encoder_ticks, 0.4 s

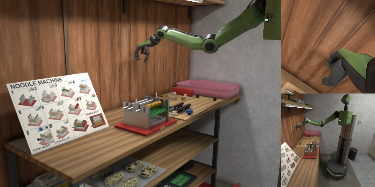R joints 44 28 62 -62 24, 689 -484 303, 16 -16 -97, 79 -57 23, 41, tips 15 19 125, 24 74 126, 6 75 126, -10 40 66. Torso joints 859. Base. Camera 662 1243 469, 2 -98 -22, -100 -2 0
2547,2368,2754,1337,2321,41,15,19,125,24,74,126,6,75,126,-10,40,66,859,0,0,2048

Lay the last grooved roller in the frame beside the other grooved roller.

2548,2367,2755,1335,2320,41,15,19,125,24,74,126,6,75,126,-10,40,65,859,0,0,2032
